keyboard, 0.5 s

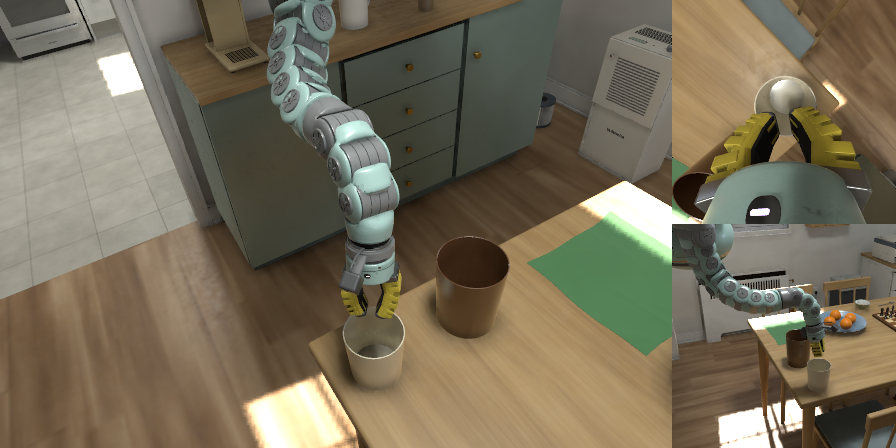R -4 597 457, -4 97 -23, -99 0 17, 15. Camera 1522, -7 68 73, 100 10 0

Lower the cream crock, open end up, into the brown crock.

> f26 s1 x2
